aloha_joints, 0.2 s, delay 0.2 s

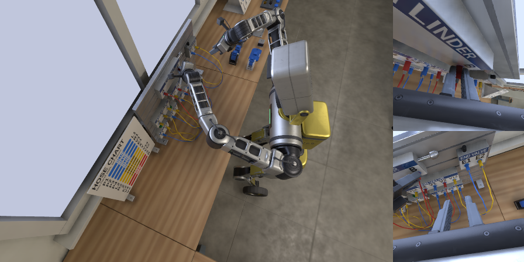R joints 149 69 -109 123 -91 97 -112, 401 -325 403, 59 -22 -77, -35 -94 0, 27. L joints 100 -11 -88 54 -95 40 -107, 568 -248 326, 47 -69 -55, -18 -68 71, 12. Torso joints 362. Base. Camera 330 456 1155, 11 -39 -91, -99 -14 -6
[1.751, -0.186, -1.539, 0.947, -1.650, 0.702, -1.868, 0.10, 2.596, 1.211, -1.899, 2.148, -1.589, 1.698, -1.956, 0.24, 0.362, 0.000, 0.000, 0.000]

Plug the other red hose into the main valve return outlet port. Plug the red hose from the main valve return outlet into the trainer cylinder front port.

[1.758, -0.174, -1.553, 0.979, -1.678, 0.690, -1.821, 0.24, 2.596, 1.211, -1.900, 2.148, -1.589, 1.698, -1.956, 0.24, 0.362, 0.000, 0.000, 0.000]
